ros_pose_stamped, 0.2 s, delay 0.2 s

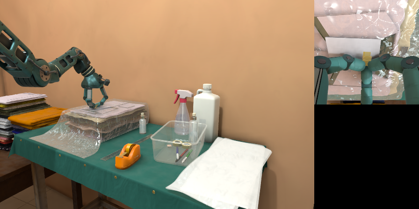R 624 171 119, 0 -3 -100, -88 48 -1, 2, tips 0 -12 136, 10 6 136, -4 2 134. Camera -76 -643 351, 81 54 -21, 55 -83 0
pose: {position: {x: 0.6243, y: 0.1707, z: 0.1190}, orientation: {x: 0.511, y: -0.860, z: 0.012, w: 0.008}}
gripper: {position: 0.0022}
thumb: {thumb_x: 0.0000, thumb_y: -0.0117, thumb_z: 0.1360}
index: {index_x: 0.0100, index_y: 0.0058, index_z: 0.1362}
middle: {middle_x: -0.0042, middle_y: 0.0024, middle_z: 0.1340}

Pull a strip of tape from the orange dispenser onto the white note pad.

pose: {position: {x: 0.6245, y: 0.1695, z: 0.1180}, orientation: {x: 0.510, y: -0.858, z: 0.056, w: 0.031}}
gripper: {position: 0.0000}
thumb: {thumb_x: 0.0000, thumb_y: -0.0092, thumb_z: 0.1344}
index: {index_x: 0.0055, index_y: 0.0031, index_z: 0.1330}
middle: {middle_x: -0.0044, middle_y: 0.0027, middle_z: 0.1338}
